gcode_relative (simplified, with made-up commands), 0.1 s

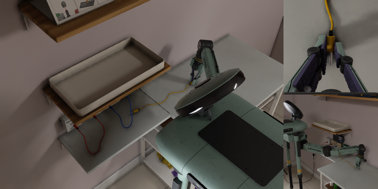R 632 -532 23, 5 19 -98, 99 9 7, 13. Base. Camera -290 664 1412, 53 -45 -71, -65 -76 0

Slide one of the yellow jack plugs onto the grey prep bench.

G91 G1 X0.0 Y0.0 Z0.0 A0.0 B0.0 C0.0 S28.0
